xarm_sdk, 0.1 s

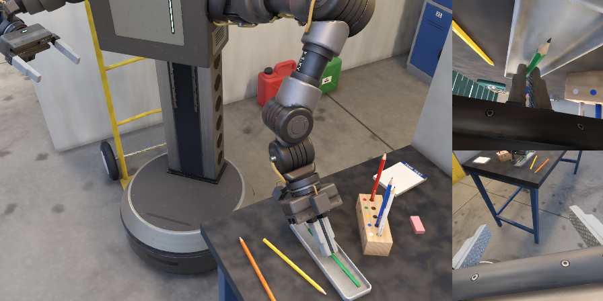R 434 -92 239, 21 89 -41, 98 -18 12, 110. L 582 595 27, 48 54 -69, -74 67 0, 6. Camera 1174 589 769, -71 -25 -65, -33 95 -1
right.set_servo_cartesian([433.8, -91.7, 238.7, 164.1, -65.1, 94.1])
right.set_gripper_position(850)
left.set_servo_cartesian([582.4, 595.4, 27.4, -179.8, 46.1, -131.7])
left.set_gripper_position(46)

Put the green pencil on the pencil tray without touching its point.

right.set_servo_cartesian([433.6, -91.9, 238.7, 164.0, -65.1, 94.2])
left.set_servo_cartesian([582.1, 594.7, 22.0, -179.8, 46.0, -132.2])
left.set_gripper_position(0)
